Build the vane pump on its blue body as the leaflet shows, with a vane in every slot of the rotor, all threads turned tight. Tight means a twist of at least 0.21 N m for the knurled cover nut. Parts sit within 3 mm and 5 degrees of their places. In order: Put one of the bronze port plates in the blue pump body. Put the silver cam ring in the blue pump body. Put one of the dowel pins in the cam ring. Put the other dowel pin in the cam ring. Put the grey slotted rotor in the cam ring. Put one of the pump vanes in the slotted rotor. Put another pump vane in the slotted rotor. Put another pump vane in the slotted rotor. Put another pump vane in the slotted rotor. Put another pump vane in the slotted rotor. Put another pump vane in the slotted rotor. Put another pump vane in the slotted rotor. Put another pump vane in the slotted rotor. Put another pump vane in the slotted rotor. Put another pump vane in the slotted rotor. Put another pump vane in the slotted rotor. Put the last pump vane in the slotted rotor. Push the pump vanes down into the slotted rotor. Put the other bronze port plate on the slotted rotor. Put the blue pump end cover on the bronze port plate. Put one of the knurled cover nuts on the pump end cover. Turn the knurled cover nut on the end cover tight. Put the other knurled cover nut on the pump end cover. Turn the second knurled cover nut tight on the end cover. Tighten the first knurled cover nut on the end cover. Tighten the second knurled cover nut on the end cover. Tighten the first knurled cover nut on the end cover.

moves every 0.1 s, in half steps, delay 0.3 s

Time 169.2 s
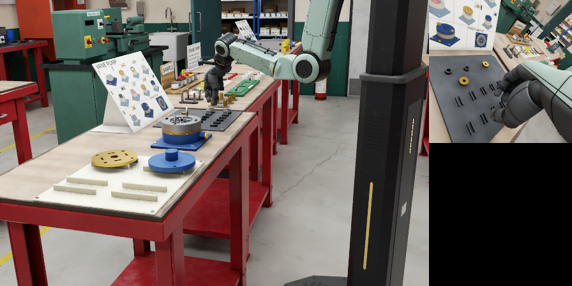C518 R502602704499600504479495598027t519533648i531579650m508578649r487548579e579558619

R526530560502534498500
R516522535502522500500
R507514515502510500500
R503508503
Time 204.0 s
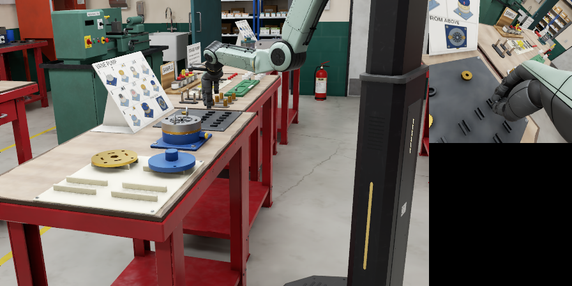C518 R496610729500600506483494598000t519545648i531564650m508564650r487551568e564551637

R487478431498444500500
R487478431498444500500
R486478429498442500500
R485476425498440500500
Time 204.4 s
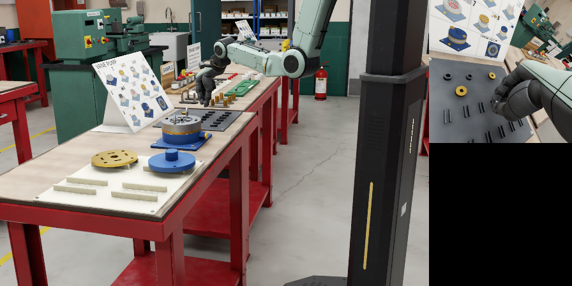C518 R493605714498600505445494583000t519545648i531564650m508564650r487551568e573556628

R487476421496436501500
R483472416496430501500
R482470408498426498500
R480468400498420498500
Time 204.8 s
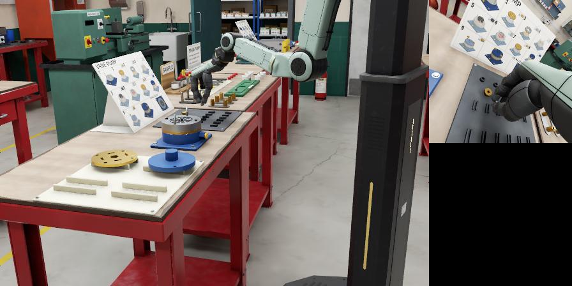C518 R490599697496600504414494550000t519545648i531564650m508564650r487551568e578558623

R479466394496414499500
R477472388496410499500
R477480386496408499500
R478500390496410499500
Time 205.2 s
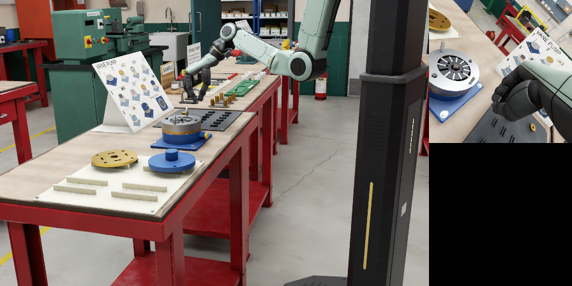C518 R486592676495600502400495494000t519545648i531564650m508564650r487551568e578558623

R480518400496418499500
R485530423496438499500
R490534447496458499500
R496530472498476498500
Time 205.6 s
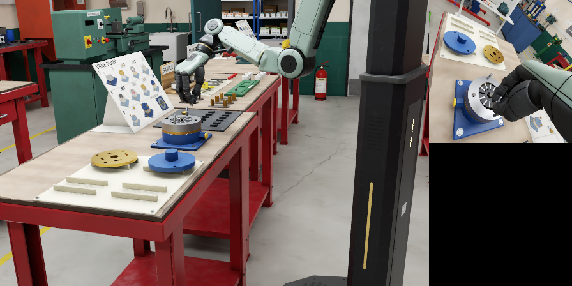C518 R482589654496600499421496439000t519545648i531564650m508564650r487551568e570556626

R498518490
R500508498
hold
hold
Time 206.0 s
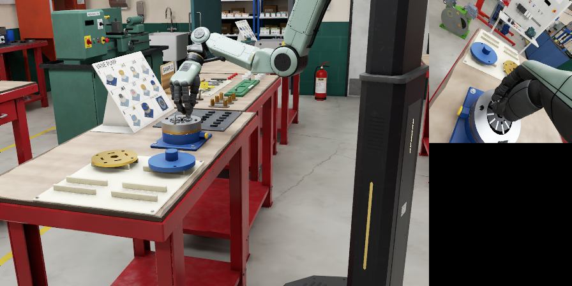C518 R480597641497600496448495415000t519545648i531564650m508564650r487551568e564554626

hold
R498504500498498500500
R498508500
R500512500500498500500
R500514500500496500500
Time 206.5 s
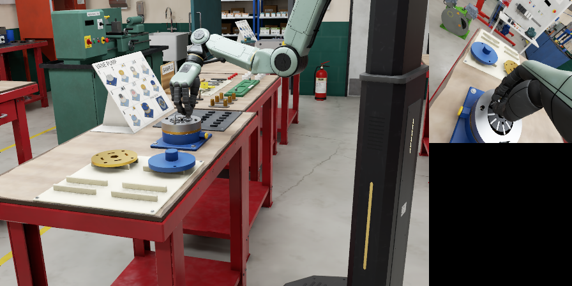C518 R480597641497600496448495415000t519545648i531564650m508564650r487551568e564554626

R500512498
R500508500
hold
hold
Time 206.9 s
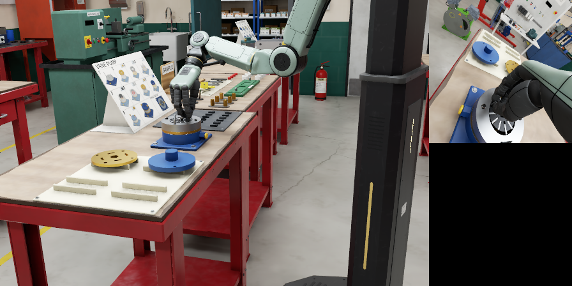C518 R480600641497600495450494414000t519545648i531564650m508564650r487551568e563554627

hold
R500504500t501506499i499497499m500497499
R500508500t500499500i500499500m500499500
Ri500501500m500501500
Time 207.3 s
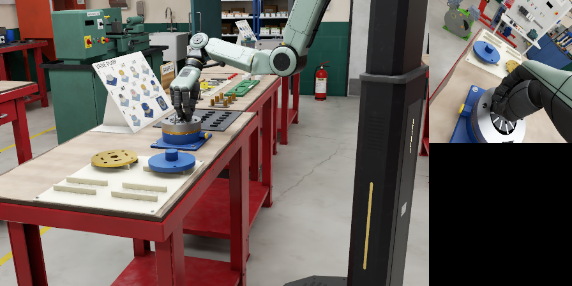C518 R480601641497600495450494414000t519545648i531564650m508564650r487551568e563554627

hold
Rt500499500i500501500m500501500
R500500500i500501500m500501500
R500490500t500495500i500506500m500506500r500500501
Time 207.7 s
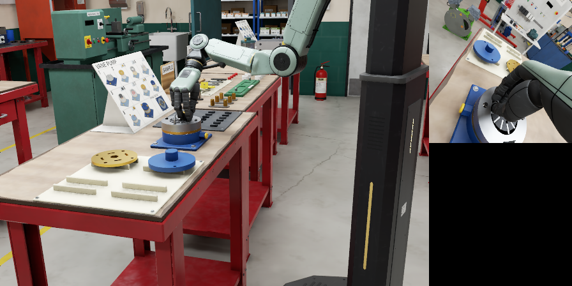C518 R480602641497600495450494414002t519544649i531565650m508565650r487551568e564554627

R500478500500502500500t500491500i500510500m500510500r500498505
R498468498500506502500t500490500i500512500m500511500r500497507
R495464497498516502500t500494500r500498508
R489472494495534503500m500504500r500500506
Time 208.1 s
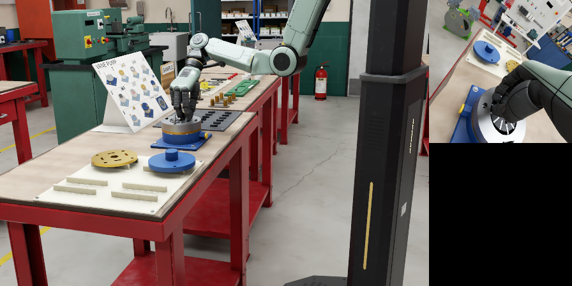C518 R480600641497600495450494414009t519541649i531569650m508569650r487551569e564554627

R482482492491554506500
R481492490492566510500r500500502
R479496488492570512500
R480498486494568511500r500500501
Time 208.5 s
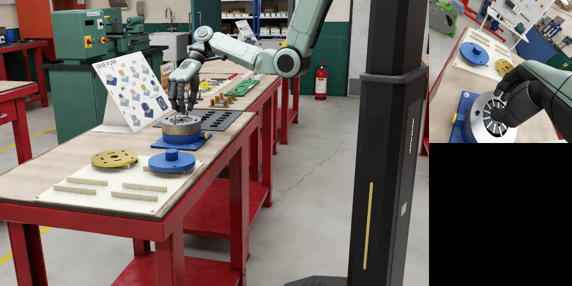C518 R477594640494600493434491425026t519533649i531579650m508578650r487548578e566555625

R481498488496566511500
R481500490499558513500
R483502489501550512500
R488504490500542508500
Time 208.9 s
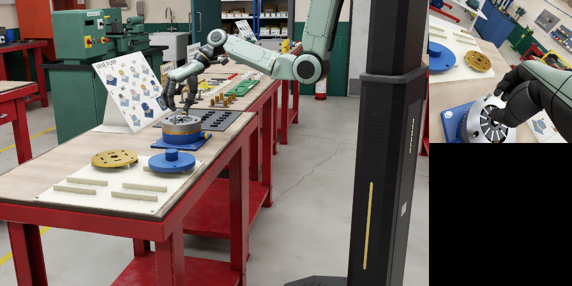C518 R473593638485599493409483463027t519533649i531579650m508579650r487548579e580559615

R490510492500534508500
R493522495501520506500
R498528498502510502500
R500524500
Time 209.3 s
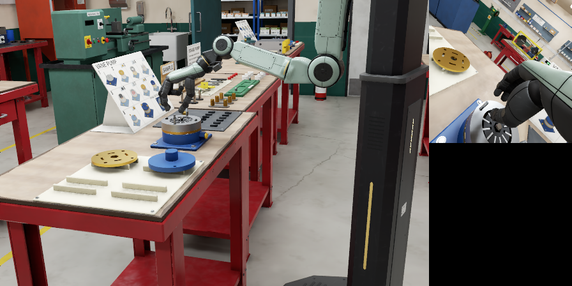C518 R469593636476597500403476504027t519533649i531579650m508579650r487548580e590560609

R500516500
R500508500
hold
R500500500
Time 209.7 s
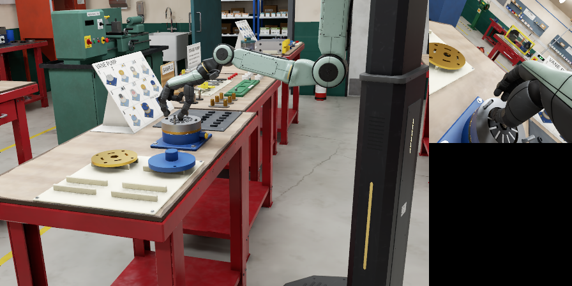C518 R468598636475597503404475511027t519533649i531579650m508579650r487548580e593560608

hold
R500502500
R500506498500500502500
R498512498
R498514498
R498512500
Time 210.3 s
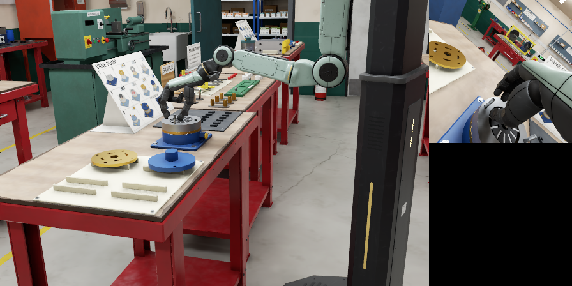C518 R468599636475597503404474511027t519533649i531579650m508579650r487548580e593560608

R500512500
R498512502
R499512506t501499501
R498512509
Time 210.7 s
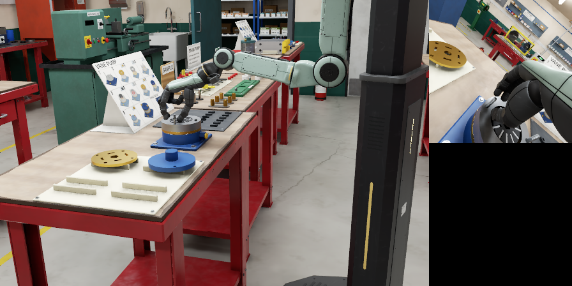C518 R468600636474596503404473511026t519534648i531579650m508579650r487548580e593560608

R498508509t500497501
R500510510
R500510510
R500510510t496497501
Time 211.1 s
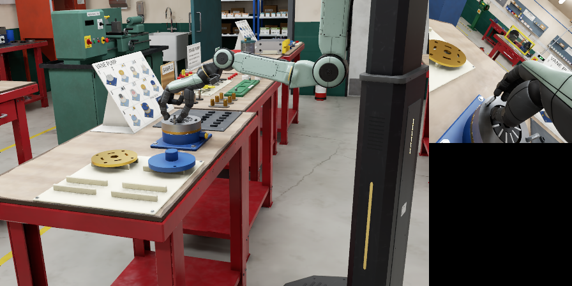C518 R468601636474596503404474511025t520535648i531579650m508579650r487548580e593560608

Rt494497501
hold
Rt492496500
Rt491496500
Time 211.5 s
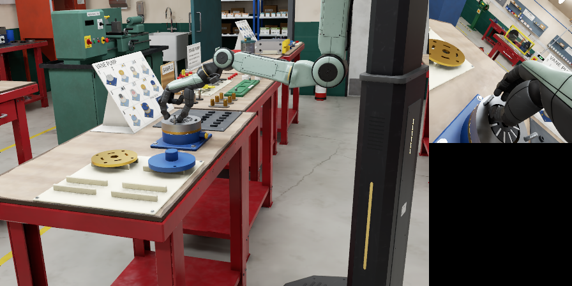C518 R468601637474596503404474511025t524535649i531579650m508579650r487548580e593560608

Rt490495500
Rt491495500
R501508504t491495500
R501506504
R501506504t494494500
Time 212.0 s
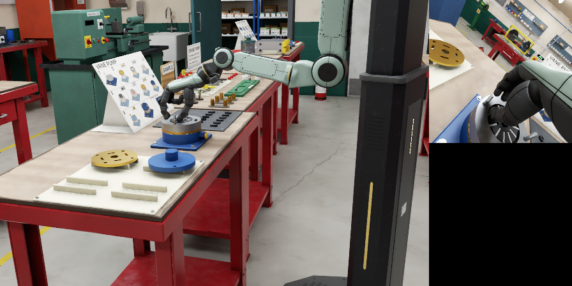C518 R468601638474596502404474511025t521535649i531579650m508579650r487548580e592560608

R501504504
hold
Rt498494501
Rt500494501
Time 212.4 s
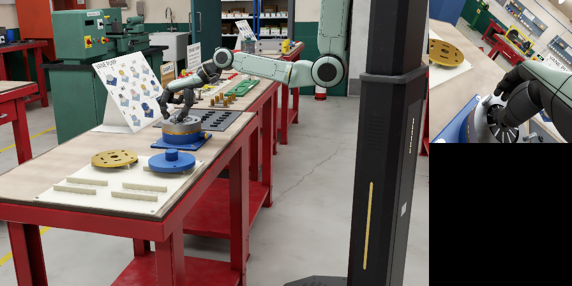C518 R468601638474596503404474511025t516535648i531579650m508579650r487548580e592560608

hold
Rt501495502
Rt502495502
R504502499
R504500499t503494501
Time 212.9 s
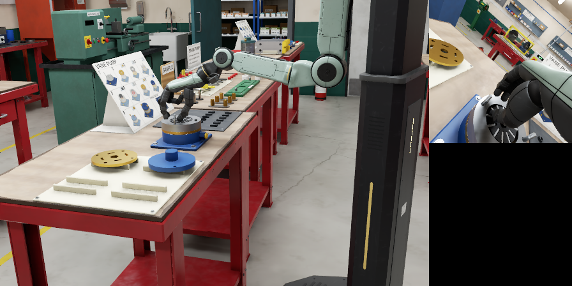C518 R467601639473596503404473511026t516534648i531579650m508579650r487548580e592560608

R502496500
R502492498t503495501
R502492498
R500492498t501502500
